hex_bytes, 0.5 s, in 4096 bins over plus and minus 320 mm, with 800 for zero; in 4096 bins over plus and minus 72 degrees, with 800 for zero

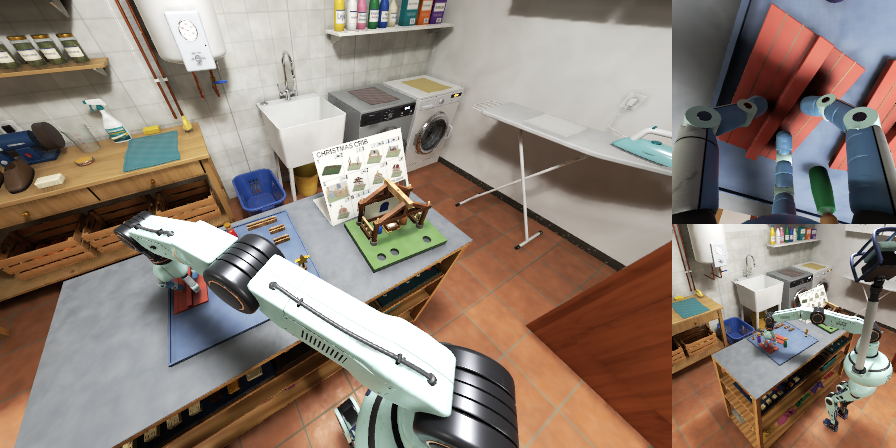R -463 646 350, -3 100 1, 90 3 43, 38, tips 0 -27 147, 23 14 147, -24 14 147. Base. Camera 684, 0 73 69, 100 0 0

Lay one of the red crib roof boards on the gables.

7FC802803800800800D558008398017D17E38008337E37FE800800800
